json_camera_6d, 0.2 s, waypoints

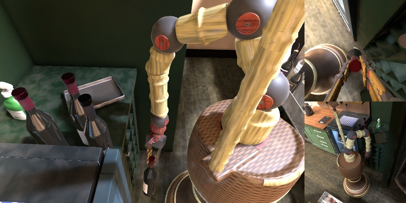R -1 316 1038, -13 86 50, -87 -34 35, 31. Camera 1545, -1 -70 -71
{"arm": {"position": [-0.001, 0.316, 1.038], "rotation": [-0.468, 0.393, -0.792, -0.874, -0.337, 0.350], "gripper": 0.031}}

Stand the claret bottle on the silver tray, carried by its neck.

{"arm": {"position": [-0.001, 0.309, 1.031], "rotation": [-0.467, 0.381, -0.798, -0.874, -0.336, 0.351], "gripper": 0.000}}
